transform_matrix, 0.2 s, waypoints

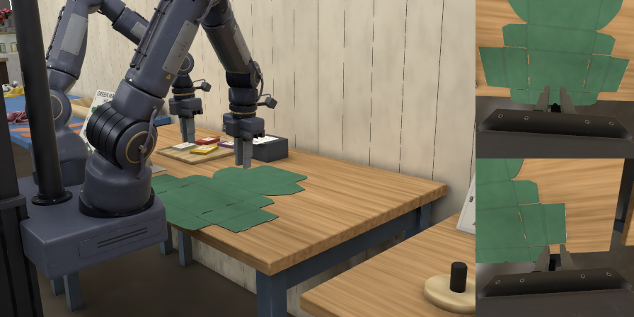R 412 -155 169, -1 6 -100, 0 -100 -6, 20. L 435 126 183, 0 -6 -100, 0 -100 6, 20. Base. Camera -398 -1141 531, 60 75 -27, 77 -63 -4
right matrix: 1.000 0.004 -0.005 0.412 0.004 -0.998 0.057 -0.155 -0.005 -0.057 -0.998 0.169; gripper: 0.020
left matrix: 1.000 0.000 -0.002 0.435 0.000 -0.998 -0.063 0.126 -0.002 0.063 -0.998 0.183; gripper: 0.020
base: 0.000 0.000 0.000

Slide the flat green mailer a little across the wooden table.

right matrix: 1.000 0.004 0.000 0.417 0.004 -0.997 0.073 -0.111 0.001 -0.073 -0.997 0.134
left matrix: 1.000 0.000 0.001 0.434 0.000 -0.997 -0.074 0.152 0.001 0.074 -0.997 0.143
